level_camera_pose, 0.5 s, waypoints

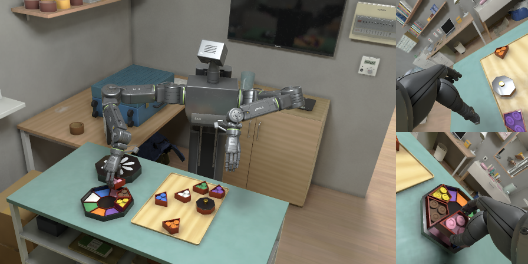R -316 1061 1443, 0 100 0, -33 0 -94, 49, tips 13 9 104, 19 71 105, 5 71 105, -9 35 47, -19 35 43. L 183 908 1401, 0 100 0, 6 0 100, 81, tips 13 10 103, 18 -89 104, 3 -90 105, -11 -90 102, -24 -88 86. Base. Camera 1143, 3 48 88, 100 -6 0
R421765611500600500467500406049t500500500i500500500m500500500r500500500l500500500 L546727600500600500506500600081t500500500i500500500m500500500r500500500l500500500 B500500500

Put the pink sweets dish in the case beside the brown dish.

R421769611500600500467500406034t501519497i500491499m501490498
